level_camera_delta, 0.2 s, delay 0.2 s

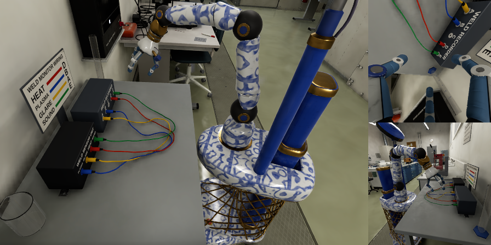R -177 451 894, -47 88 -2, -88 -47 -4, 100, tips 0 -58 147, 50 29 147, -50 29 147. Base. Camera 650, 5 65 76, 100 -7 0

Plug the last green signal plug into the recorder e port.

R500499500500500500501t500500500i500500500m500500500 B500500500
